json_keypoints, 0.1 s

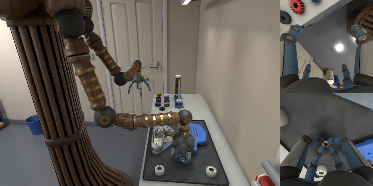R 592 -328 24, 0 0 -100, 99 10 0, 23, tips 0 -23 179, 20 0 179, 0 19 179, -22 0 179. L 481 552 144, 0 0 -100, 0 -100 0, 195, tips 0 110 179, 110 0 179, 0 -110 179, -110 0 179. Base. Camera 252 -1084 775, 13 92 -37, 98 -17 -6
{"right": {"points": [591.4, -328.9, 144.0, 570.4, -330.6, 24.0, 612.7, -326.3, 24.0], "thumb": [0.0, -23.0, 178.6], "index": [20.3, -0.2, 179.3], "middle": [0.1, 19.2, 178.9], "ring": [-22.0, -0.2, 178.9]}, "left": {"points": [481.2, 551.7, 263.7, 480.9, 443.9, 143.8, 480.9, 659.3, 143.6], "thumb": [0.0, 109.7, 178.8], "index": [109.8, 0.0, 178.8], "middle": [0.0, -109.8, 178.8], "ring": [-109.8, 0.0, 178.8]}, "base": [0.0, 0.0, 0.000]}

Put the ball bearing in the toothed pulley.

{"right": {"points": [591.7, -329.0, 159.1, 578.0, -330.2, 39.1, 605.6, -327.4, 39.1], "thumb": [0.0, -17.3, 175.8], "index": [10.0, -0.4, 174.2], "middle": [0.0, 9.7, 174.5], "ring": [-12.7, -0.1, 174.9]}, "left": {"points": [481.3, 551.3, 264.0, 480.8, 443.6, 144.1, 480.9, 659.0, 144.0]}, "base": [0.1, 0.1, 0.000]}
